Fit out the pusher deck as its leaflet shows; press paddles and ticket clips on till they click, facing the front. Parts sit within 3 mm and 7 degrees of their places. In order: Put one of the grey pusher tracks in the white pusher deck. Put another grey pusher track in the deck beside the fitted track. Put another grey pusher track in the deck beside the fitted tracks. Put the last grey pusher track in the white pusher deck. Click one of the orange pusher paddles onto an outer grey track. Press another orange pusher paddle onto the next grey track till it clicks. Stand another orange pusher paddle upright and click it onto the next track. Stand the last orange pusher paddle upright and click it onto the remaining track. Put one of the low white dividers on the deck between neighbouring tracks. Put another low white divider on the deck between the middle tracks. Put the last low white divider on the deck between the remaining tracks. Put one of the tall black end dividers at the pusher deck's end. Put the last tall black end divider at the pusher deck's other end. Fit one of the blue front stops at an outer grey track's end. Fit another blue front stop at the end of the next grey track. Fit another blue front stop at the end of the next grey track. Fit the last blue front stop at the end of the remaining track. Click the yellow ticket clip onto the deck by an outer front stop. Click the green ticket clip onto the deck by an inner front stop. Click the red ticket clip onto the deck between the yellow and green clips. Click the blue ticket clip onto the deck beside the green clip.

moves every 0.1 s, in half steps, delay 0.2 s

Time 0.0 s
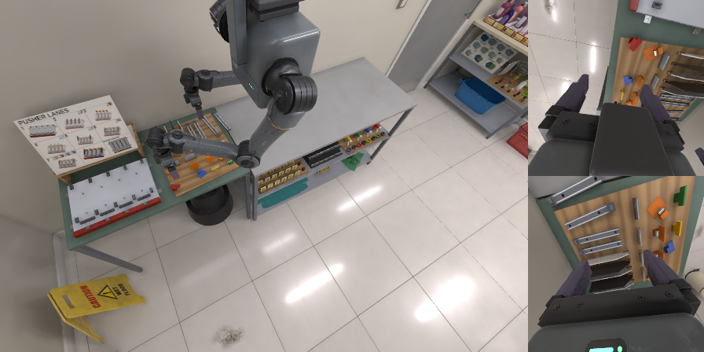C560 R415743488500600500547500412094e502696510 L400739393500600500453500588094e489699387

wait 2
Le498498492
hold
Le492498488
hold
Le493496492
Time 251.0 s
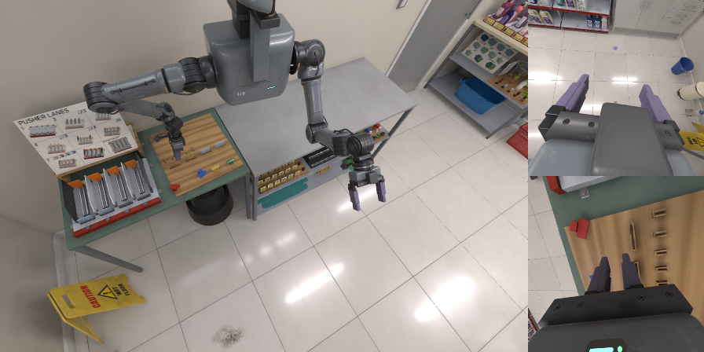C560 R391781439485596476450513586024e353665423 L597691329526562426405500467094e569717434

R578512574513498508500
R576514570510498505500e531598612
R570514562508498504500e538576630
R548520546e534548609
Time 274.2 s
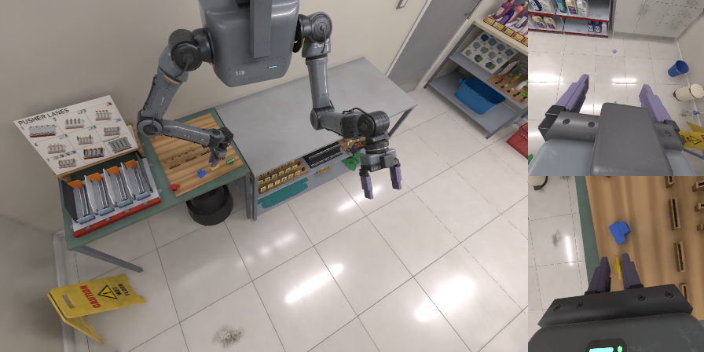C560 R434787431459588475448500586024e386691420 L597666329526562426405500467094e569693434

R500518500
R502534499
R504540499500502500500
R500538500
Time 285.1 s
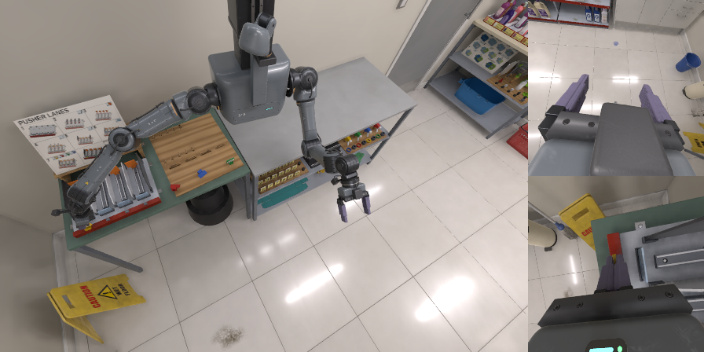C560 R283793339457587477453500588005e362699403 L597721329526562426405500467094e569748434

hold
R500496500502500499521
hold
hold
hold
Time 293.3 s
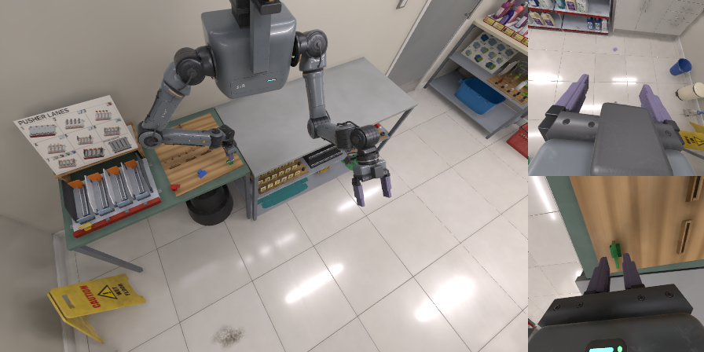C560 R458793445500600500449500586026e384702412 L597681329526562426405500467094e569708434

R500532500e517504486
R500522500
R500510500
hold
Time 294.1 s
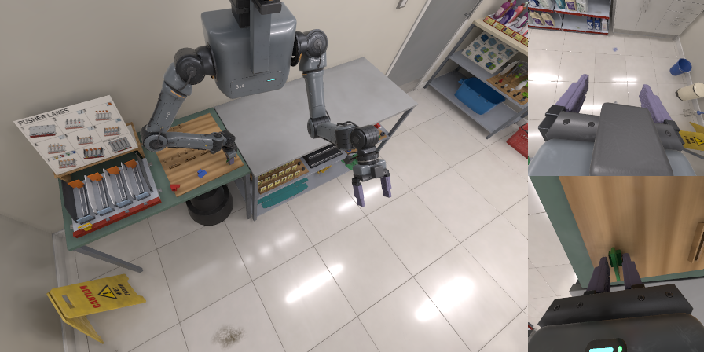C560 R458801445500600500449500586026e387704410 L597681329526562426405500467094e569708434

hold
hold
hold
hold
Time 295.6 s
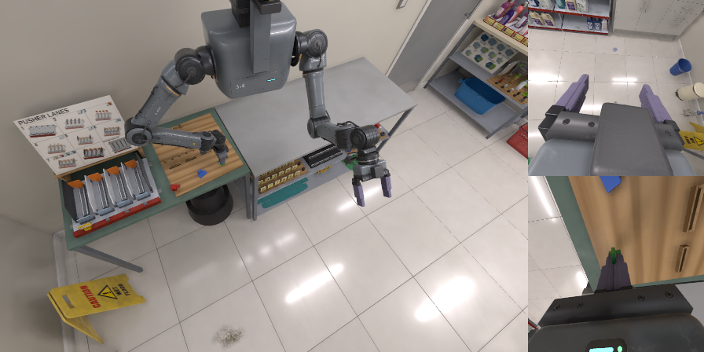C560 R442792435500600501449500586005e371685407 L597681329526562426405500467094e569708434

R413494443500502500500
R413496443
R411496444
R411494444
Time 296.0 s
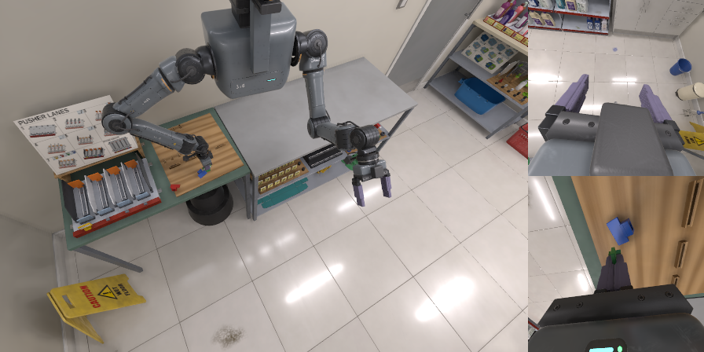C560 R422790423500600501450500587005e361668408 L597681329526562426405500467094e569708434

R411494444500502500500
R411496444
R411496442
R411494444
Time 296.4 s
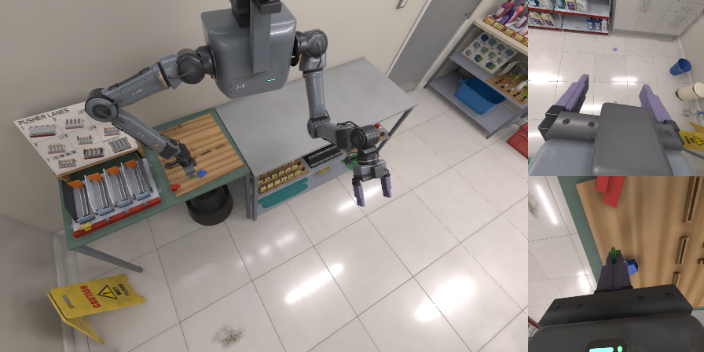C560 R402789410500600501451500587005e357655411 L597681329526562426405500467094e569708434

R411494444498502501500
R411496444
R411496444
R411494444
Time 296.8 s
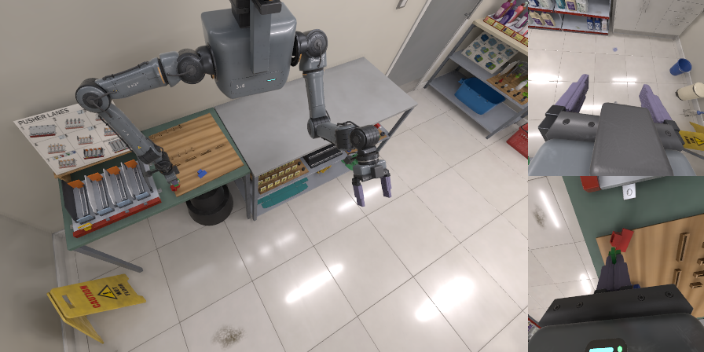C560 R383788397500600500452500588005e355648413 L597681329526562426405500467094e569708434

R413494443500502500500
R411494444
R411494444
R411496444
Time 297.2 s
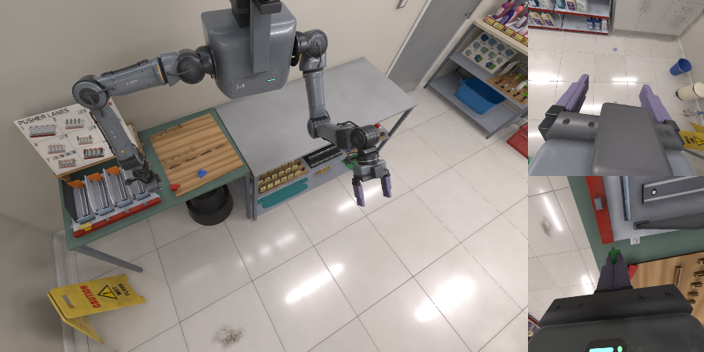C560 R363787385501600500452500588005e355647412 L597681329526562426405500467094e569708434

R413498443501502502500
R414498445
R419498448
R429502455
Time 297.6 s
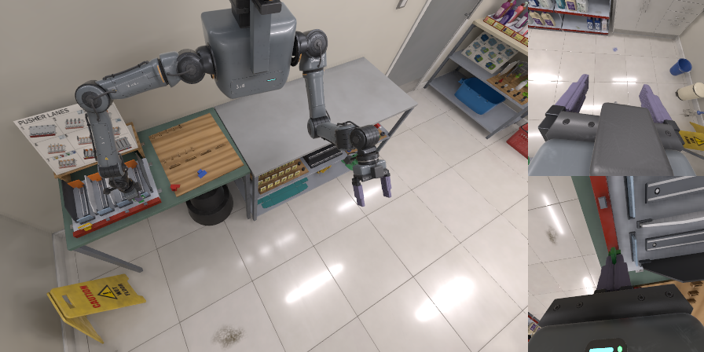C560 R343786372500600501453500588005e357653410 L597681329526562426405500467094e569708434

R453516469e523544472
R474528485
R489518493
R496506499
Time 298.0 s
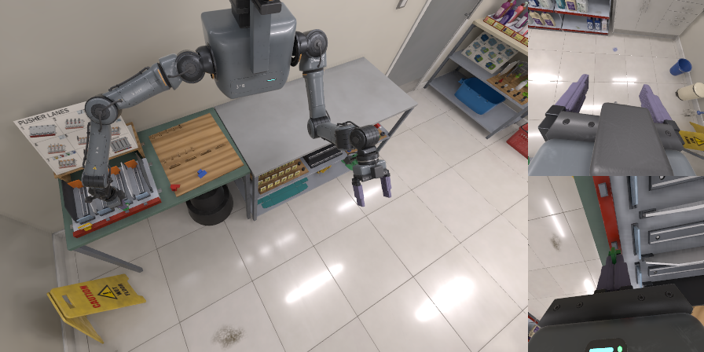C560 R330788363501600501453500588005e362663404 L597681329526562426405500467094e569708434

R498500501
hold
R501502502
R501510502499500498500
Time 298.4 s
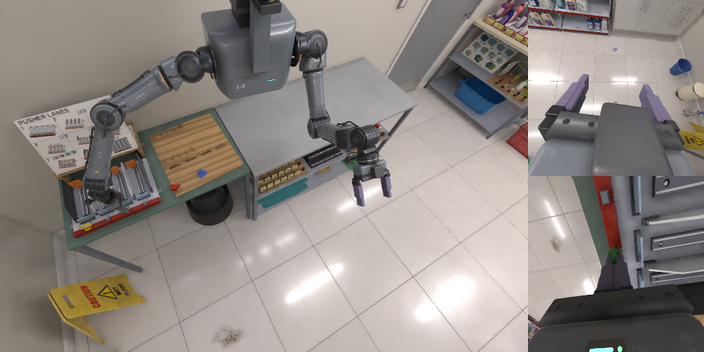C560 R329790363500600501453500588005e362664404 L597681329526562426405500467094e569708434

R501520502
R501522502
R500518500
R500514500
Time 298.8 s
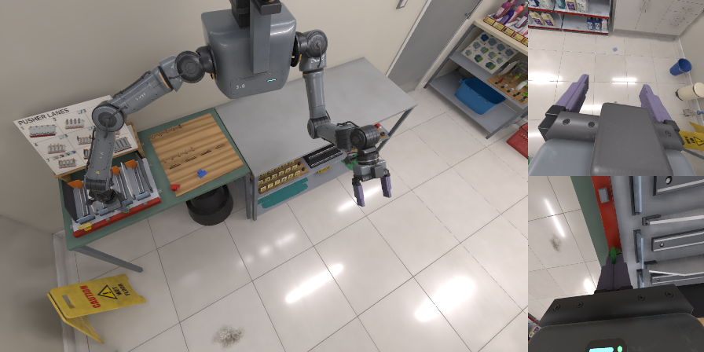C560 R329793363501600500453500588005e364668403 L597681329526562426405500467094e569708434

R503516501
R503516503
R505520503
R506526505
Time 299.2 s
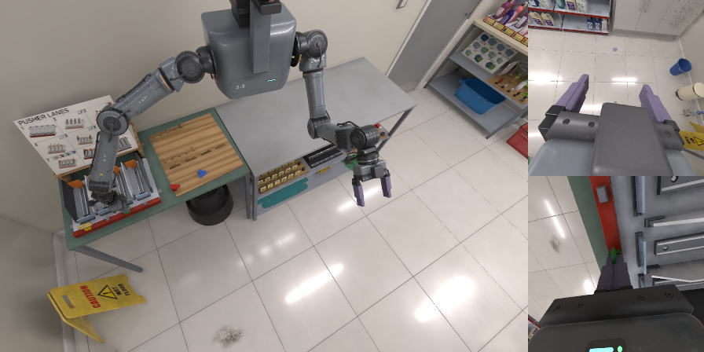C560 R329795363501600500453500588005e365670403 L597681329526562426405500467094e569708434

R506528505
hold
R508528506
hold
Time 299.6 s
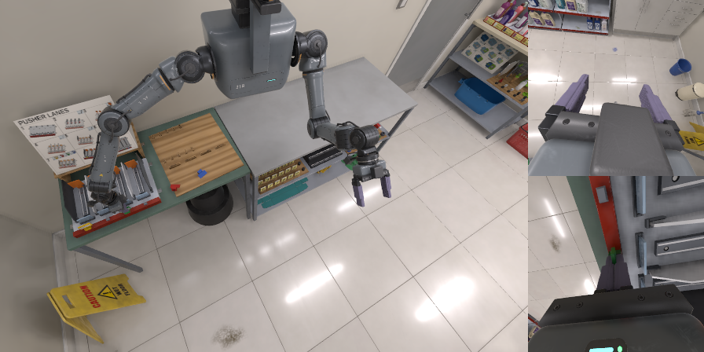C560 R328796363501600500454500589005e366671402 L597681329526562426405500467094e569708434

hold
R506512505
R503500503
R503496501
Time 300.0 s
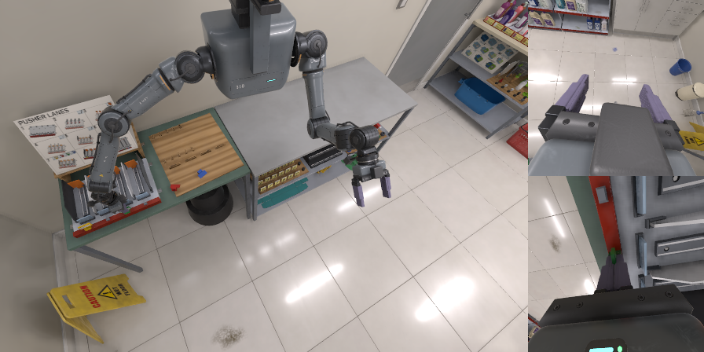C560 R328796363501600500453500589005e366671403 L597681329526562426405500467094e569708434

hold
hold
hold
R503496501500500500521
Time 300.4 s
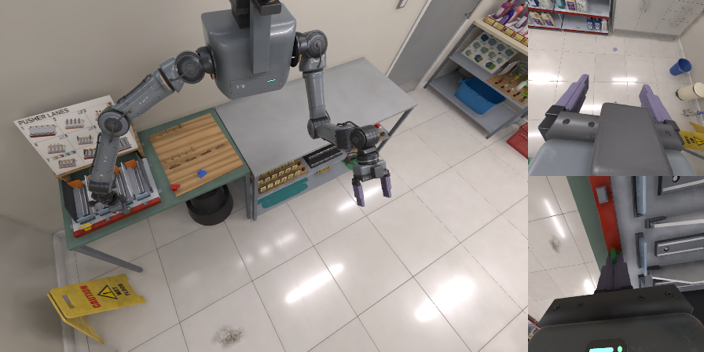C560 R329796363501600500453500588005e366671403 L597681329526562426405500467094e569708434

hold
hold
hold
hold
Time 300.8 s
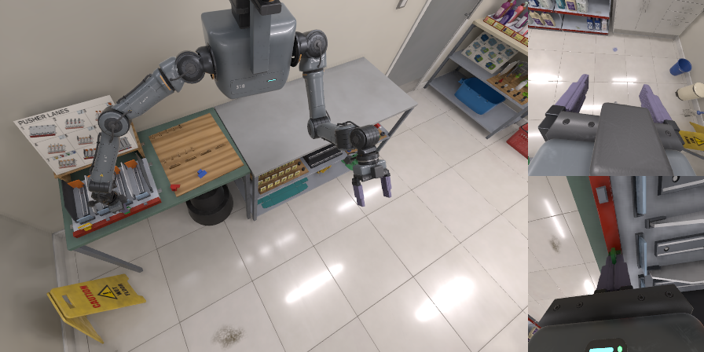C560 R329796363501600500453500588006e366671402 L597681329526562426405500467094e569708434

R498498501
hold
hold
hold
R501476502
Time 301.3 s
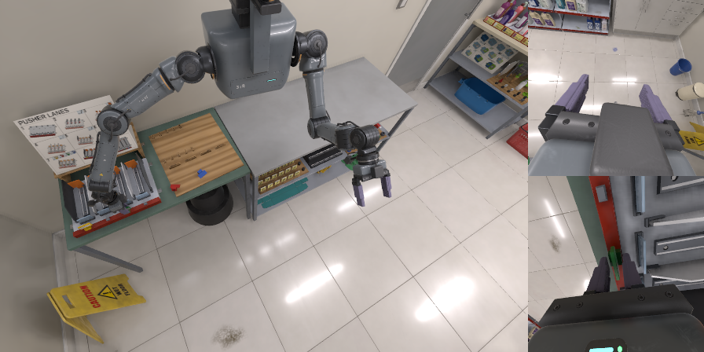C560 R329795363500600500453500588026e365670403 L597681329526562426405500467094e569708434

R506454505
R516450512493496498500
R534462523484490497500
R538474528477484494500
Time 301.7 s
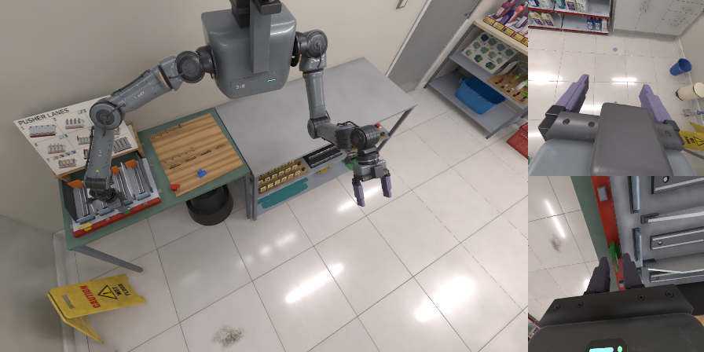C560 R331788365501600498452502588026e360660407 L597681329526562426405500467094e569708434

R536484520473482494500
R534490517470482497500
R534492517470480497500
R533494519470480499500
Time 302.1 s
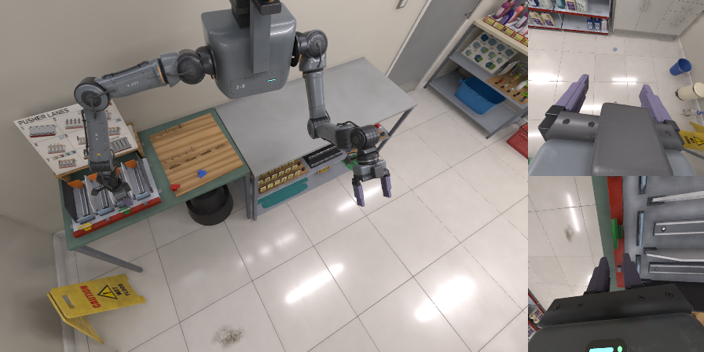C560 R339783369505598479441520579026e355647414 L597681329526562426405500467094e569708434

R531494520469480501540
R534494521469480501540
R534496523470480503540
R536498522471482507540
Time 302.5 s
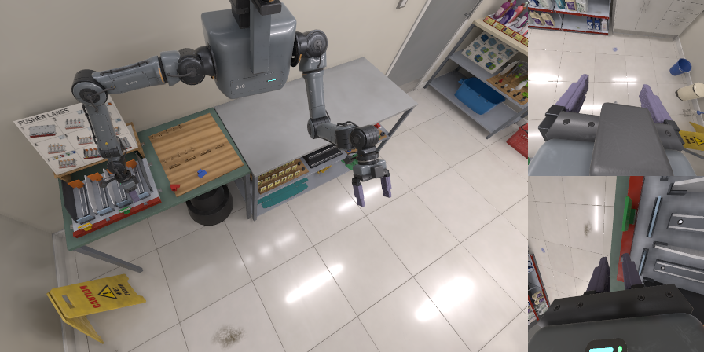C560 R346782374509590458430536562026e354645416 L597681329526562426405500467094e569708434

R539496524471482509534
R539496525473480513500
R540498527473480515500
R541500529476482518500
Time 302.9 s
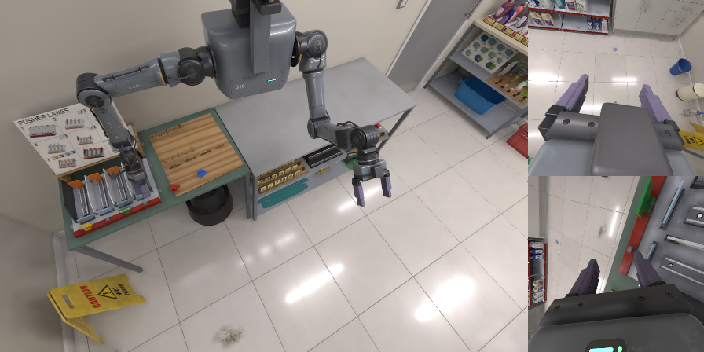C560 R355781379510580441419541542066e354651416 L597681329526562426405500467094e569708434

R541500531479482521500
R542500529482480522500
R543502531484482524500
R541504531486482528500
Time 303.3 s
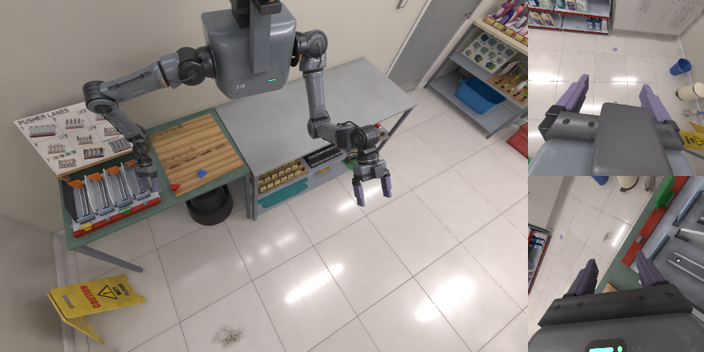C560 R364780386508571430409533523068e355659417 L597681329526562426405500467094e569708434

R539506532488482529500e514548504
R539508532492482528500
R541510531494482527500
R543522537495486525500e513552527
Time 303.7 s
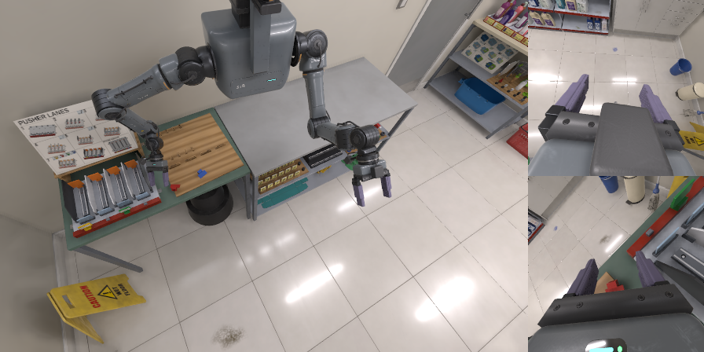C560 R373781393504566425401514508068e358669419 L597681329526562426405500467094e569708434

R545534536495490518500e514556538
R531540526e515548533
R513540508e512534526
R500526500
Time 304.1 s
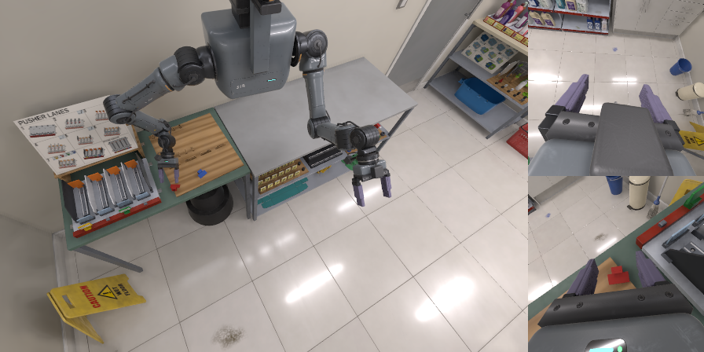C560 R382788401501564424400501500068e361680425 L597681329526562426405500467094e569708434

hold
R500500500
hold
R502502499
R502516499501500502500
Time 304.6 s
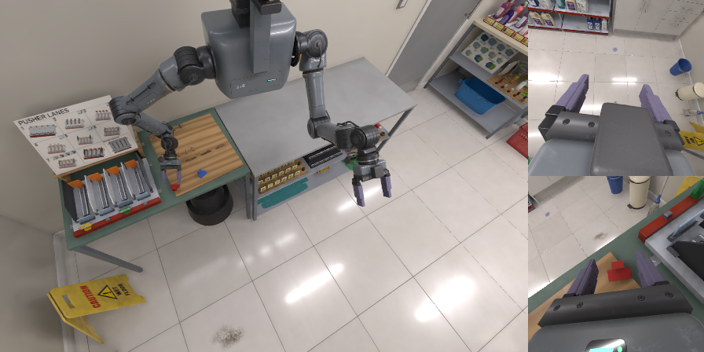C560 R382792401501564423400501500068e362682427 L597681329526562426405500467094e569708434

R502532499
R503540501
R500538500
R500530500
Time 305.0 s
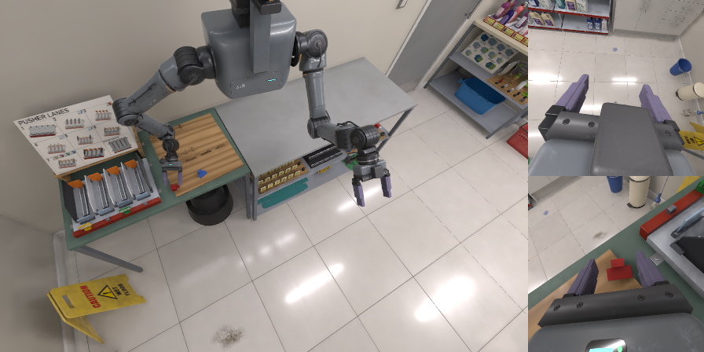C560 R382798401500564423400500500068e364687428 L597681329526562426405500467094e569708434

R500522500
R500512500
hold
hold
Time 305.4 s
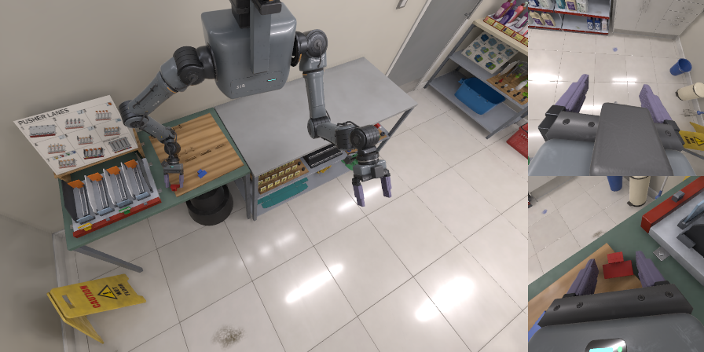C560 R382803401500564423400500500068e367691430 L597681329526562426405500467094e569708434

R500500500500500500460
R500500500500500500460
R500500500500500500460
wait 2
R500500500500500500460
R500500500500500500490
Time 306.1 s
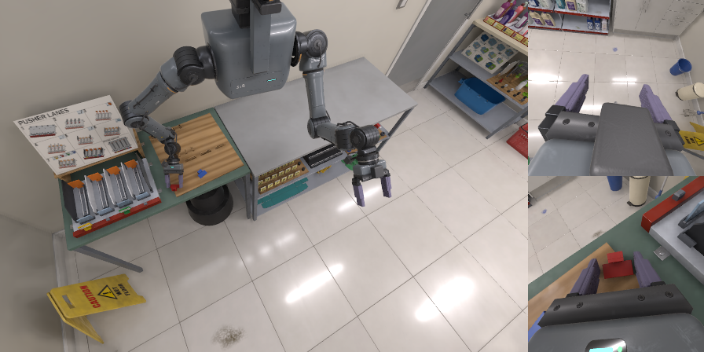C560 R382803400500564423400500500052e367691430 L597681329526562426405500467094e569708434

R500500500500500500490
R500500500500500500490
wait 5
R503478501
R506458500503500495500
R507466502505502484500
R511484501507506475500
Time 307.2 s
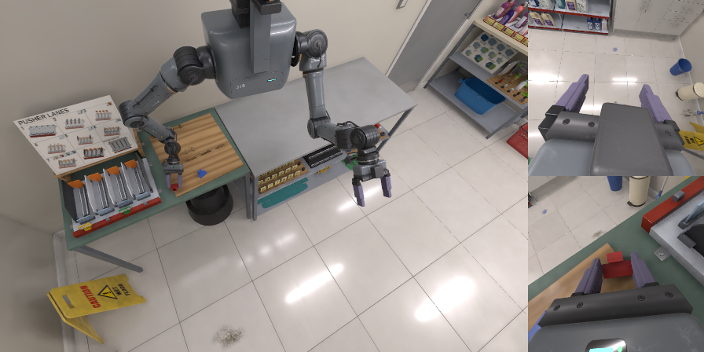C560 R383799401500565424400500500051e364687428 L597681329526562426405500467094e569708434

R516494503508508470500
R515496502509508468500
R514498504513508467500
R511498503515508466500
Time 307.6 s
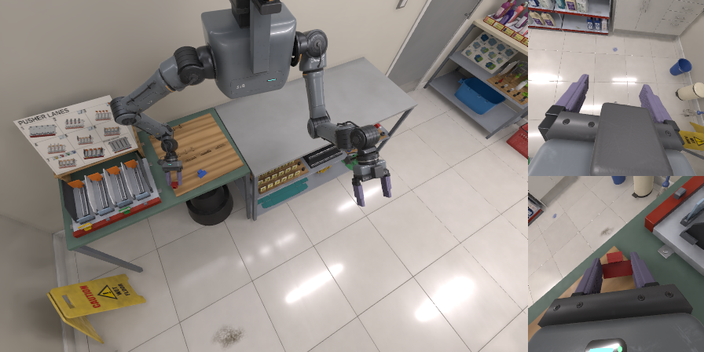C560 R386796401510568427402520505051e361682426 L597681329526562426405500467094e569708434

R514498504515508468500
R514498504516508470500
R514498504516510470500
R514498504518510469500
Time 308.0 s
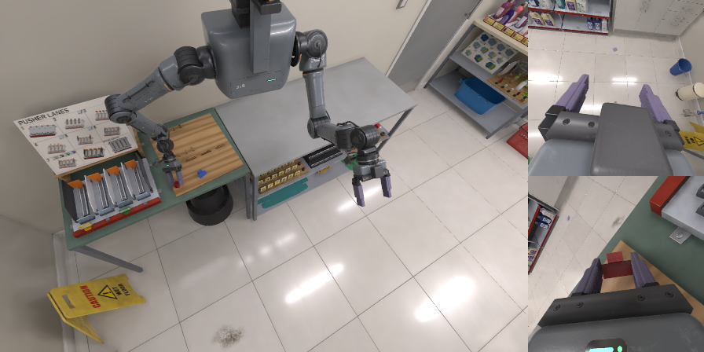C560 R389795402523571434411543515051e360677424 L597681329526562426405500467094e569708434

R514500506518510469500
R514500504518510471500
R514500504521510473500
R514500504521510473500
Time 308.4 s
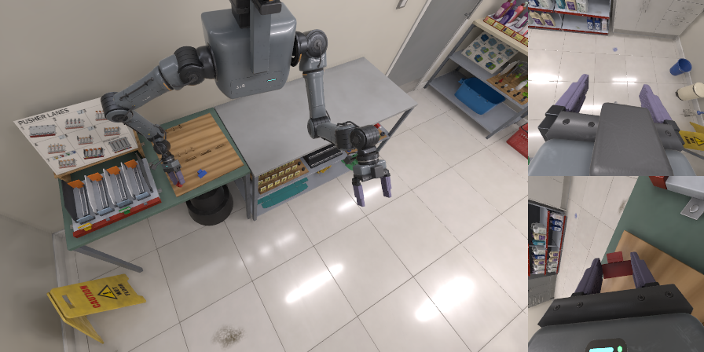C560 R392795403535573441425559529051e359674423 L597681329526562426405500467094e569708434

R514500504521510473500
R514500504523508472500
R512498505523508474500
R513498507524510476500
